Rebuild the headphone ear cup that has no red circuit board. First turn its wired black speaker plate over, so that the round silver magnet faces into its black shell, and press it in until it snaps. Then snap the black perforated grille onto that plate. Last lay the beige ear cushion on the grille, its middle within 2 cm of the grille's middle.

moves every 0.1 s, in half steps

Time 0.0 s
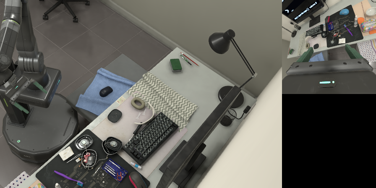C555 R414795434571565474439539431110e382723536

R502500500500500500475
R506504501502498502500
R514508500503494505500
R529518496509488507500
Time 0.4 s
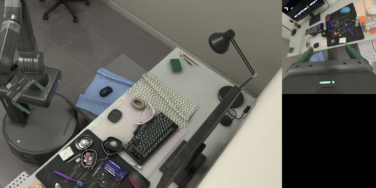C555 R416796434570567478440539430101e382722535

R546530493512482512500
R564544490515476519500
R579554490519472523500
R593564488520468529500
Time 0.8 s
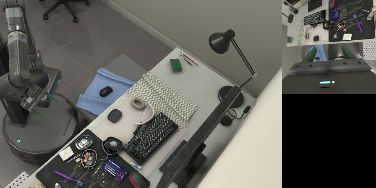C555 R431807432561579500448540424085e383722519

R605572488517466535500
R611576489512468538500
R611576491508470540500
R609574491502474539500
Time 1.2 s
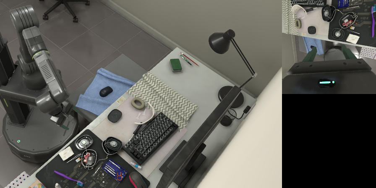C555 R455824429532593520457533416085e399727496

R609574491498476538500
R609574491492478535500
R609574489489480533500
R607574489485484532500
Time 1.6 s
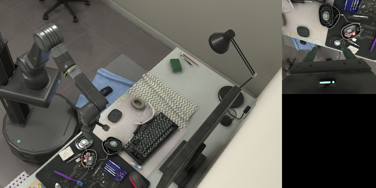C555 R480841426502599517464516408085e425739483

R605574486479486531500
R601570488478488527500
R593564490478490521500
R578554492479492515500
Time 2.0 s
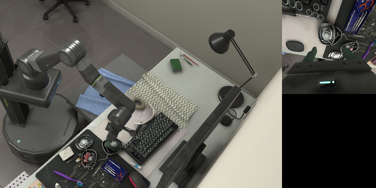C555 R502856423481598500472495404085e449757480

R561542496482494511500
R543528497485498508500
R529518498489498504500
R514508500
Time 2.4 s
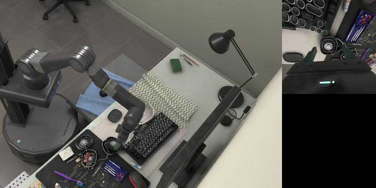C555 R511863423475596491475484405085e460767482

hold
R498498500
hold
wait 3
R497496504
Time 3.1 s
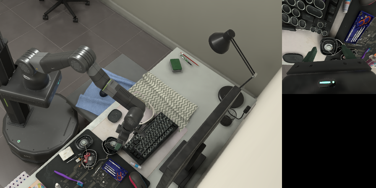C555 R511863423476597490475484405085e460768482

hold
hold
R498500502
R496506499
R496516499
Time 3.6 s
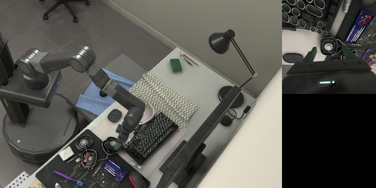C555 R511863423476597490475484405085e460768482

R494528499500500502500
R494536497
R494534497
R494524499
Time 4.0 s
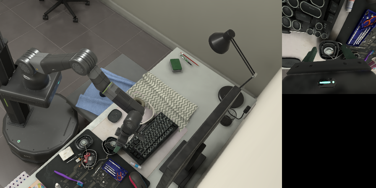C555 R510870422475596490475484405085e462771480

R496516499
R498510500
hold
hold
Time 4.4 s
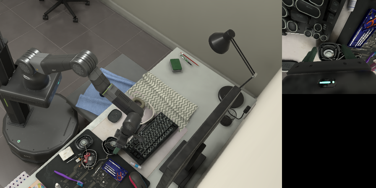C555 R510873421475596490475484405085e462772480

hold
R498498502500500500497
R498498502500500500496
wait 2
R500498502500500500497
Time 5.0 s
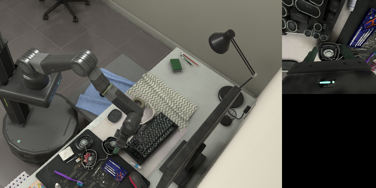C555 R509873421475596491475484405081e462772479

hold
R500498502500498500497
hold
R498498502498500500497
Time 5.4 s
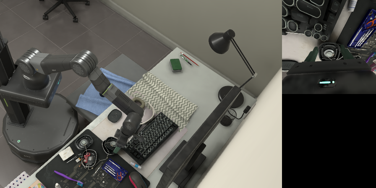C555 R510873421475596491476484404075e462772479

hold
R498496502
R500492502500500500496
R499482504501500494509
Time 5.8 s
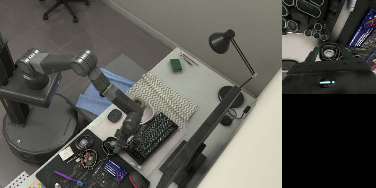C555 R509873421475596490475484404074e462772480

R501470506503500482500
R505460509502504462500
R510454514501506439500
R511452518498512425500
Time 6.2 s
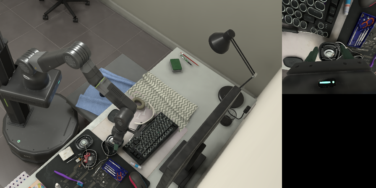C555 R511866423495600492471491405075e451758482

R513456520492518422500
R511462518488524425500
R510468516483528430500
R506476511480528444500
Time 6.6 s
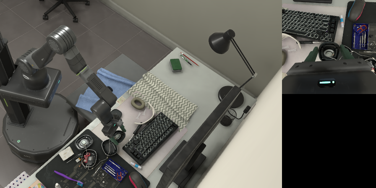C555 R514857427553582478454506412075e437744488

R503486509482522463500
R503492507486518475500
R503494507485516479500
R501496506485516481500
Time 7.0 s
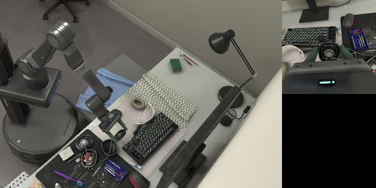C555 R514855428565564460442508419075e437742492

R503498509479524478500
R504502513474534474500
R502510514466540474500
R499516516461542480500
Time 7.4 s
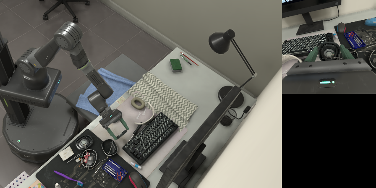C555 R515856431562542434426505433075e446747496

R498520514466536486500
R494520511477524492500
R495516507488512496500
R497510504494506497500
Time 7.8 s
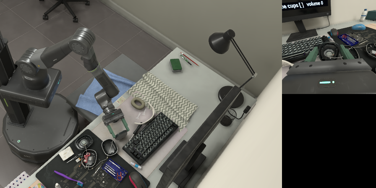C555 R515861433550525417414500448075e459758500

R498504502
R497504506
R499506506502498500500
R503508507
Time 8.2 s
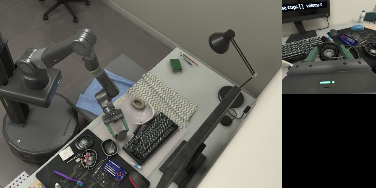C555 R514861434549522416414500449075e460759500

R505510507
R507514507
R507514505
R505514505506498501509
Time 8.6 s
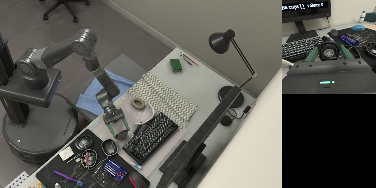C555 R515862434549522416414499449075e461760501

R501512504
R501512504
hold
hold
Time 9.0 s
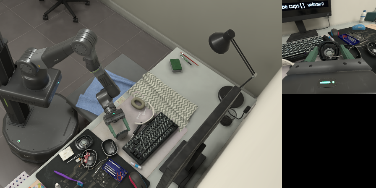C555 R516862435550523416414499449075e461760501

hold
hold
R497506506
R495506507
R494506509
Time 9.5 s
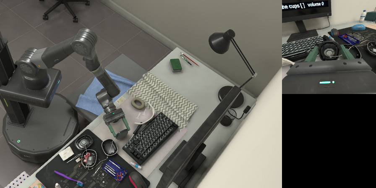C555 R515862435550523416414500449075e461760501

R496506510
hold
R501508506
R500508510
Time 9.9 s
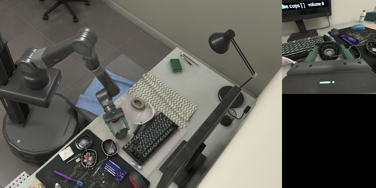C555 R515862436549523416414499449075e461760502

R496508514
R491508521
R485510528
R485512532
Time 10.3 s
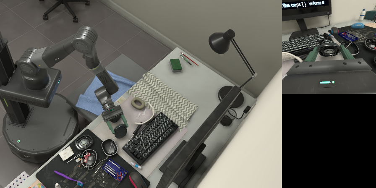C555 R513864441549524416414499449075e462759504

R483512530
R481516527506500503500
R480522525511500506500
R485526518522502514500
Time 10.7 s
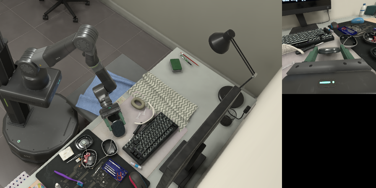C555 R509868447548531418414500449075e462759507

R488528512531502521500
R489526508539502524500
R491522505541500525500
R497514504539500522500
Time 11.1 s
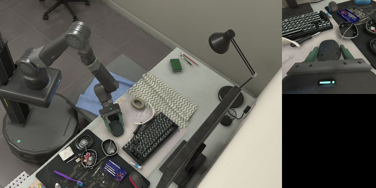C555 R507873449540557428413498450075e453751503

R502506502534498517500
R504500501525498510500
R504494499515498504500
R505482493506500501500
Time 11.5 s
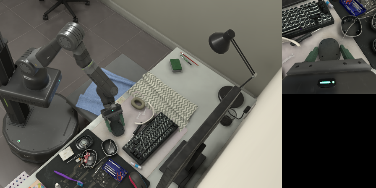C555 R508873449535573441414500449074e446747497

R504470485501506496500
R507470471498516486500
R511474459498526477500
R511476453496532471500
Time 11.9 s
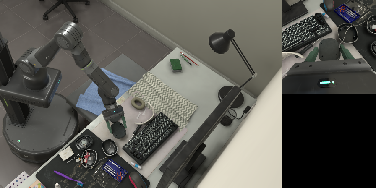C555 R511867441535568435408511462074e444746496

R511478453495532469500
R510482461496524473500
R506488475497516481500
R502492488498508489500
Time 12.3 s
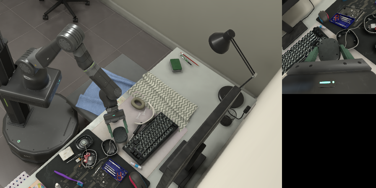C555 R513864434535560428406527477074e446748495

hold
hold
hold
R495500495500502500500
R488502488
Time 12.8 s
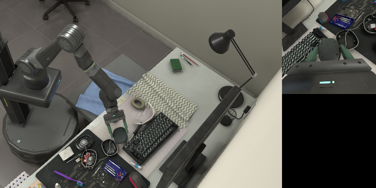C555 R512865433535560428406527478074e447748494

R481504481500504498500
R476504474
R472504469498504498500
R470502469
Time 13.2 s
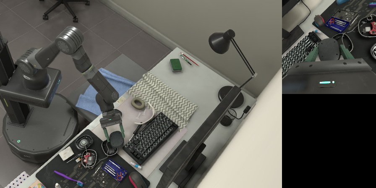C555 R507866426534559427406529480074e446749491

R468502471498502502500
R470502473497498504500
R475504476496492510500
R481506481493486517500
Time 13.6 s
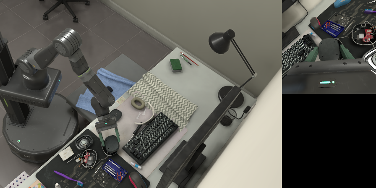C555 R501867420533559427406523476074e444749488

R486508488488482524500
R491508493488480526500
R492506497491482521500
R494504499494488515500
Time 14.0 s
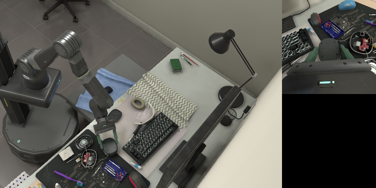C555 R499869419533559427408504462074e444750486

R498502500495494507500
R500500502498498502500
hold
R498496502
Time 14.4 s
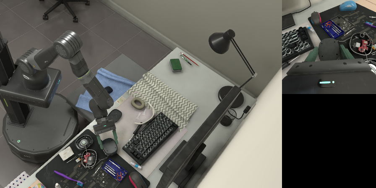C555 R499869419533559426408502460074e445750486

hold
R498502500
R500506500
R500506502
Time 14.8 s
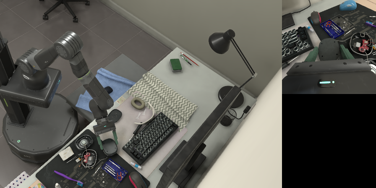C555 R499870418533559426408502460074e445751486

R498504502
R498502502
R498502502502500500497
R498502502502500500496
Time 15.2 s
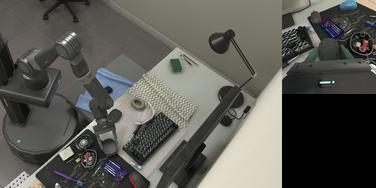C555 R499870418533559427408502460074e445751485

R498502502500500500509
hold
hold
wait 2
R498508502502500500505
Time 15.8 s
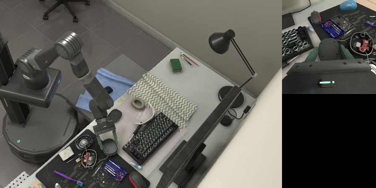C555 R499870418533559426408502460074e445751486

R498514502504500501500
R500522502506500501500
R500532502508500503500
R498536502510500504500
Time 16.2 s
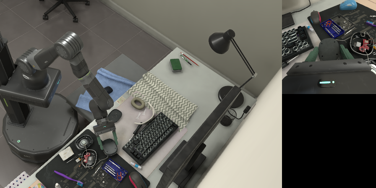C555 R499871418533559426408502460073e446752485

R498540502
R498540502510500504500
hold
R498532502508500503500
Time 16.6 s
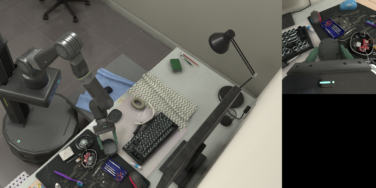C555 R499871418533559426408502460073e446752485

R498524502506500501500
R498516502504500501500
R498508502502500500500
R500506502
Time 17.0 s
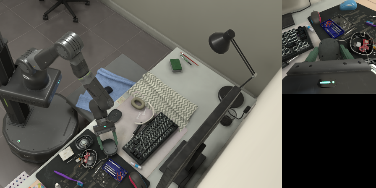C555 R499871418533559426408502460073e446751485

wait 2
R498504502502500500509
R498502502
R498498502
R498494502
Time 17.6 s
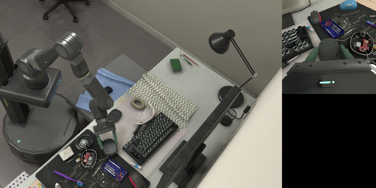C555 R499871418533559426408502460073e445751485

R498490500
R498490500
hold
hold
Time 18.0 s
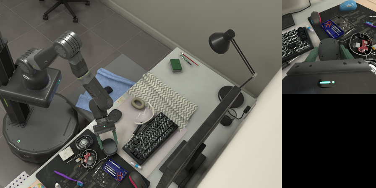C555 R499870418533560427408502460074e444750485

R500498502
hold
hold
hold
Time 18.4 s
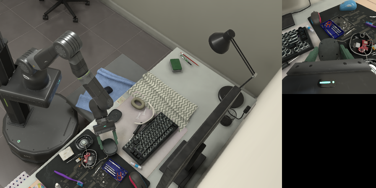C555 R499869418533560427408502460074e444750486

R498500502
R498504502
R500506502
R500504502
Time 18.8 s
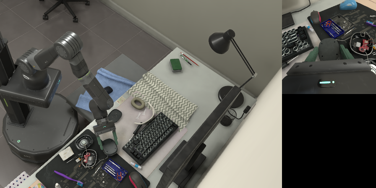C555 R499871418533560427408502460074e445751485

hold
hold
hold
hold
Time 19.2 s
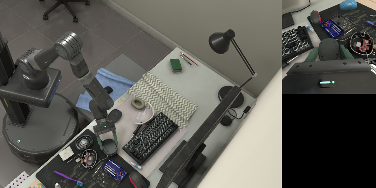C555 R499871418533560427408502460074e445751485

hold
R498500502498500498532
hold
R500500502500500500500
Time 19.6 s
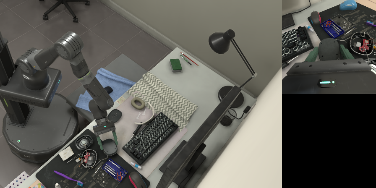C555 R499871418533559426408502460074e446751485

hold
hold
R498498502
R498494502
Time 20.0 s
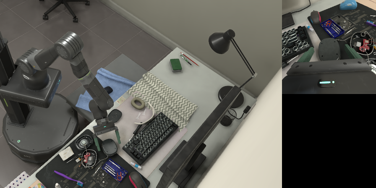C555 R499871418533559426408502460106e446751485

R498488502
R499482504
R500474510500498500500
R500470524500494502500
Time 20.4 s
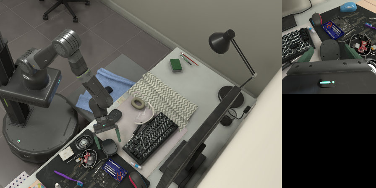C555 R500867420534559427409502459106e443749487

R501476547502486502500
R504486567502480502500
R505496584501474504500
R507502596503470505500
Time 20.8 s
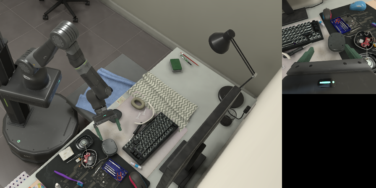C555 R501864435544561434417500444106e440744494

R504506600503470505500
R505506598503468505500
R505506598505468505500
R505506596505470505500
